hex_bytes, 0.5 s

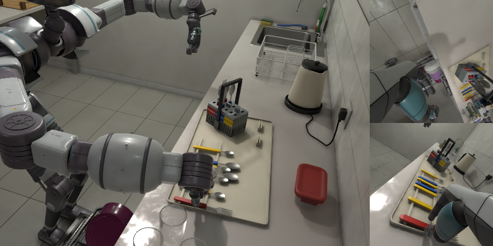R 96 760 717, 1 100 3, 42 -4 90, 4, tips 22 40 153, 24 75 155, 9 55 92. L 73 560 1510, -17 0 -99, -1 -100 0, 29, tips 22 -34 153, 30 -82 155, 6 -83 154. Base. Camera 1699, 4 56 83, 100 -7 0

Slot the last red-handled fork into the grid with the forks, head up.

8198B0862800800800F71800800800800800800800800800800800800800800800C22800800800800800800800800800800800800
